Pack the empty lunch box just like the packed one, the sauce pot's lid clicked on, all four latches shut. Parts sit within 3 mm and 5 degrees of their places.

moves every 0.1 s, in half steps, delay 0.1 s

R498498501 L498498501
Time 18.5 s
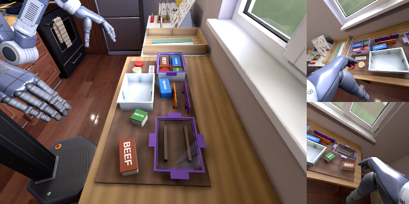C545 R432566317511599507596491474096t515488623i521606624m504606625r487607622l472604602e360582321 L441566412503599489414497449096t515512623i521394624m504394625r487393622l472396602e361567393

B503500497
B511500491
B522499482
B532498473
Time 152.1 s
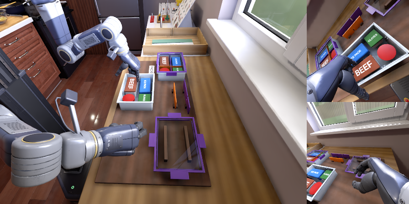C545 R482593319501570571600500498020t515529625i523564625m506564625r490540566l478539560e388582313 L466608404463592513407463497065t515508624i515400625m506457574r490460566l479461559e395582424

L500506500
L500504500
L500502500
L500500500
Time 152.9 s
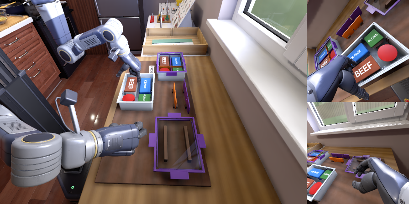C545 R482593319501570571600500498020t515529625i523564625m506564625r490540566l478539560e388582313 L467609404463592513407463497065t515508624i515400626m506457574r490460566l479461559e396582424

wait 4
L500500500
hold
hold
L500500500i500497499
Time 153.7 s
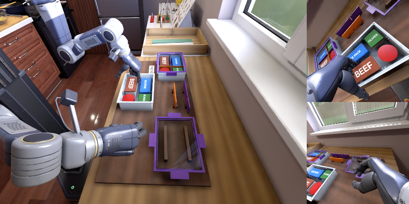C545 R482593319501570571600500498020t515529625i523564625m506564625r490540566l478539560e388582313 L467609404463592513407463497064t515508624i515401626m506457574r490460566l479461559e396582424

hold
L501498502
L503498501i500496498
Li499495498
Li499494498
hold
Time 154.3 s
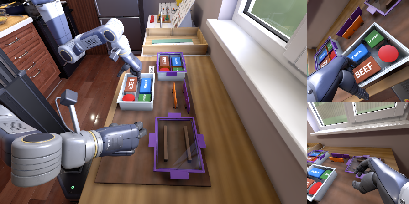C545 R482593319501570571600500498020t515529625i523564625m506564625r490540566l478539560e388582313 L468609404463592513407463497064t515508624i515402626m506457574r490460566l479461559e397582424

Li500493497
L498500501i500494498
hold
Li501495498
Li501495498
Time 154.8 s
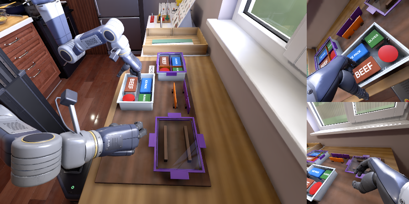C545 R482593319501570571600500498020t515529625i523564625m506564625r490540566l478539560e388582313 L468609404463592513407463497065t515508624i515399625m506457574r490460566l479461559e397582424

hold
R501500504498500501500 L498496501
R516500524492500501500 L496476501
R533500545485500500500 L494456507497500499500i500496498
R549502562478500500500e517496450 L502446525487500494500i500499500
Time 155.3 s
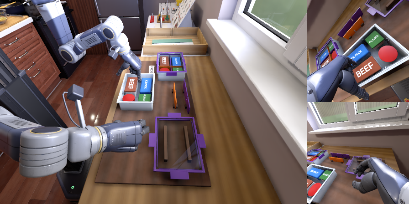C545 R484593323501573568600501498020t515529625i523564625m506564625r490540566l478539560e389582312 L467605404463592513407463497066t515508624i515398625m506457574r490460566l479461559e397582424

R560504573476500499500 L510450548477502492500
R564504578474500500500 L516466562470502490500i500499500
R563502582472500500500 L521484567467500487500
R565504582474502500500 L521494567467498487500i500501500
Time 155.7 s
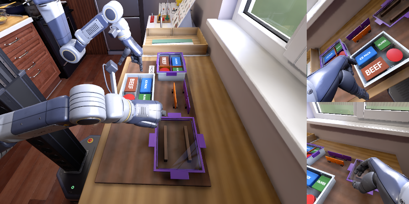C545 R498595338500585553600501499020t515529625i523564625m506564625r490540566l478539560e397580298 L471597414469595496405470504066t515508624i515398625m506457574r490460566l479461559e398582425

R565504582473502498500 L519496568465496488500
R565502582473502498500 L519494570465496488500
R565502582474502500500 L519494570467496487500e515498522
R565504582474500500500 L519496568467496487500
